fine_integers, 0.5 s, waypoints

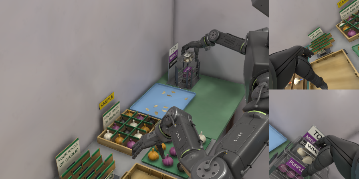R 370 -713 169, 28 -8 -96, 91 -28 29, 73, tips 13 -5 105, 18 80 106, 3 81 105, -11 80 102, -24 77 91. L 436 180 198, 0 0 -100, -100 0 0, 81, tips 13 10 103, 18 -89 104, 3 -90 105, -11 -90 102, -24 -88 86. Base. Camera 264 1099 1033, 20 -83 -52, -98 -22 -3
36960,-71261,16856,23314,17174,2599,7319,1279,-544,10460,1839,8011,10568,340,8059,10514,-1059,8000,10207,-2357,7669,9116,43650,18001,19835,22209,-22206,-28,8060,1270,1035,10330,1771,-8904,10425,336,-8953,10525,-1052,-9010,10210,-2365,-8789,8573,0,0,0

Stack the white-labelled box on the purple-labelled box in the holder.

36912,-71219,13854,23313,17178,2594,5915,1273,422,10633,1842,7335,10655,358,7838,10502,-1071,7753,10181,-2362,7676,9155,43682,18011,19817,22201,-22194,-13,8060,1270,1035,10330,1771,-8903,10425,336,-8953,10525,-1052,-9010,10210,-2365,-8788,8573,-33,-25,-6
